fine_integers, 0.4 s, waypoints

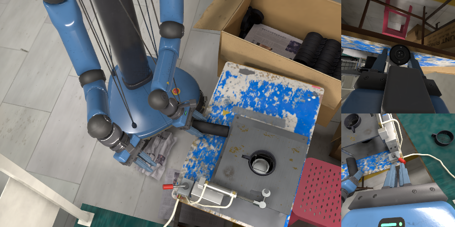R 647 -222 932, 61 35 -71, 50 -87 0, 12. L 554 31 783, 48 49 -73, -71 70 0, 57. Camera 1080 -265 2092, -43 15 -89, 49 86 -9
64701,-22181,93164,-26395,-7089,-10930,1220,55434,3052,78286,-9317,22311,3706,5708

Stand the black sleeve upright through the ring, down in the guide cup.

64702,-22197,93153,-26394,-7086,-10929,1220,55391,3076,78406,-9325,22319,3693,3714
